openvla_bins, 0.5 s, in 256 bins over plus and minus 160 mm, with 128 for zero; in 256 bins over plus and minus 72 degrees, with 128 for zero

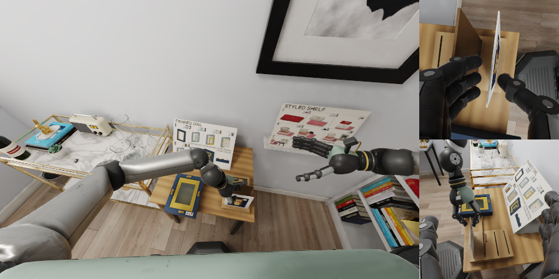R 314 67 493, -90 2 44, 27 -77 58, 126, tips 0 -75 145, 23 74 147, 0 74 147, -23 74 147. L 118 254 668, 47 54 69, -12 82 -56, 19, tips 0 20 145, 23 -18 147, 0 -18 147, -23 -18 147. Base. Camera 843, 0 -66 -75

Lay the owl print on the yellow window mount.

128 128 128 128 128 128 255 128 128 128 128 128 128 128 128 128 128 128 128 138 142 142 128 128 128 10 128 126 129 128 132 129 128 132 129 128 133 129 128 128 128
